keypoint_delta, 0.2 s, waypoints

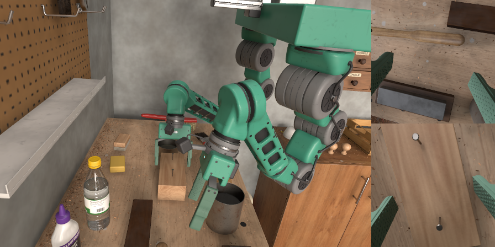R -1 520 790, 2 95 -31, -100 0 -4, 104. L 56 395 433, -28 94 -20, 1 21 98, 104. Base. Camera 591, 4 42 91, 100 -9 0

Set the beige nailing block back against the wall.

R501519486482501501518500501 L499500499503500502501502502 B500500500
